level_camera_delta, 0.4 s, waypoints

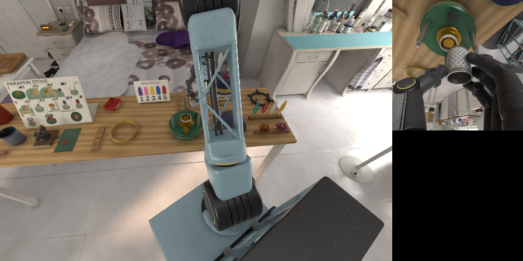R -10 606 712, -26 92 -30, 67 -5 -74, 44, tips 0 -32 175, 30 24 177, 0 35 179, -30 22 177. Base. Camera 871, 0 79 61, 100 0 0

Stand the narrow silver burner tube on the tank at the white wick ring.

R446533492501480500485t500510497i500496499m500487497r500500500
